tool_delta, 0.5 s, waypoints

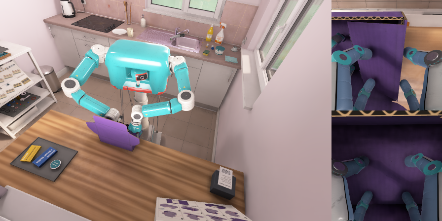R -252 965 649, 0 100 0, 47 0 -88, 77, tips 0 -43 123, 44 0 123, 0 47 123, -44 0 123. L -125 906 618, -13 99 -9, 87 16 46, 64, tips 0 40 123, 38 0 122, 0 -37 122, -40 0 123. Base. Camera 1840, 7 72 69, 100 -10 0

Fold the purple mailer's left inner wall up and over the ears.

R500499513502499500497t500500500i510500501m500496500r501500500 L499506513486473500467t500485497i479500496m500520495r522500495 B500500500
